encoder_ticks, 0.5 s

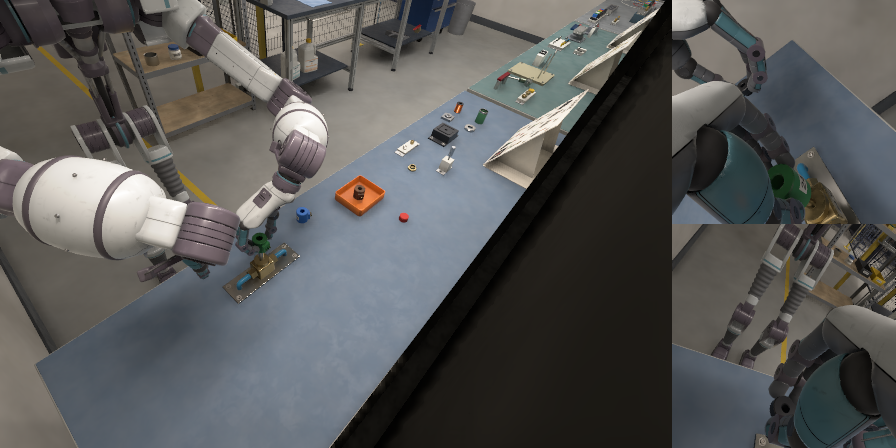R joints 104 19 -94 57 119 -109 -128, 753 -85 178, -1 0 -100, -98 18 1, 18, tips 22 39 153, 33 77 155, 9 78 154. L joints 73 29 -47 84 84 -84 -49, 747 69 143, 1 0 -100, 0 100 0, 29, tips 22 -32 153, 30 -83 154, 6 -81 155. Torso joints 520. Camera 1213 -183 804, -43 50 -75, 68 73 9
3231,2259,981,2695,3401,811,591,18,22,39,153,33,77,155,9,78,154,2875,2380,1517,3002,3009,1096,1486,29,22,-32,153,30,-83,154,6,-81,155,520

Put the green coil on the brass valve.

3233,2260,982,2698,3402,811,593,3,23,48,151,33,73,154,9,73,152,2855,2381,1501,2990,3003,1125,1463,14,23,-45,150,30,-75,152,6,-76,153,519
